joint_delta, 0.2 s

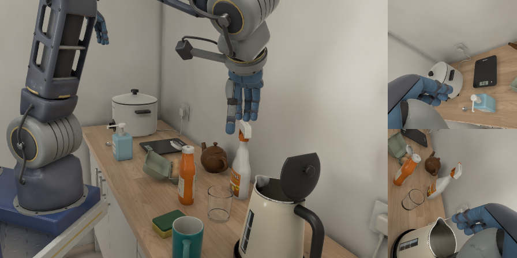R joints 95 14 -10 94 38 83 -110, 208 -556 404, -1 0 -100, 100 -5 -1, 81, tips 13 -10 103, 18 89 104, 3 90 105, -11 90 102. L joints -15 -13 19 104 -19 59 41, 521 -59 513, 0 0 -100, -100 0 0, 81, tips 13 10 103, 18 -89 104, 3 -89 105, -11 -90 102. Torso joints 655. Camera -315 -626 552, 92 26 -30, 29 -96 5

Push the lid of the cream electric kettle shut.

R486541490474504444554500
